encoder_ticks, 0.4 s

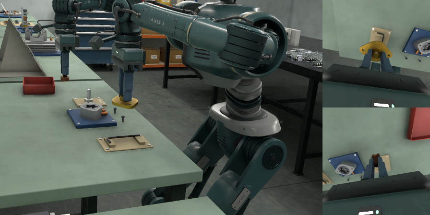R joints 108 36 -104 90 -76 86 -129, 503 -174 118, 0 1 -100, 0 -100 -1, 12. L joints 100 51 -87 111 100 -98 60, 419 212 138, 0 1 -100, -1 -100 -1, 25. Torso joints 339. Base. Camera 735 1183 417, -38 -88 -29, -92 38 7
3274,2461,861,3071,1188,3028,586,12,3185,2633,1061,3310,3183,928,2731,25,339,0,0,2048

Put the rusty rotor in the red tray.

3267,2549,850,2982,1168,3054,413,1,3185,2633,1061,3310,3184,927,2731,0,339,0,0,2048
